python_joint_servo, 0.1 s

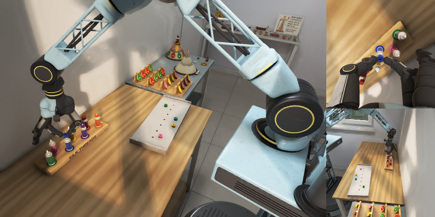R joints -13 50 18 85 -18 47 -16, 755 327 118, 1 2 -100, 60 80 2, 16, tips 0 -21 176, 30 101 173, 0 17 177, -30 110 169. Torso joints 545. Camera 94 637 713, 44 -69 -58, -81 -58 6
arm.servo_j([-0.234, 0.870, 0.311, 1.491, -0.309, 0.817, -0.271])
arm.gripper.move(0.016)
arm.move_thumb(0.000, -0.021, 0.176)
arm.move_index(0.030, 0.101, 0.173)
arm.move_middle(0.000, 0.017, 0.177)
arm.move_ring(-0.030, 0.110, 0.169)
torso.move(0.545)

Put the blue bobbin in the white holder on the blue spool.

arm.servo_j([-0.235, 0.875, 0.309, 1.494, -0.311, 0.808, -0.269])
arm.gripper.move(0.001)
arm.move_thumb(0.000, -0.017, 0.174)
arm.move_index(0.030, 0.102, 0.173)
arm.move_middle(0.000, 0.011, 0.176)
arm.move_ring(-0.030, 0.111, 0.168)
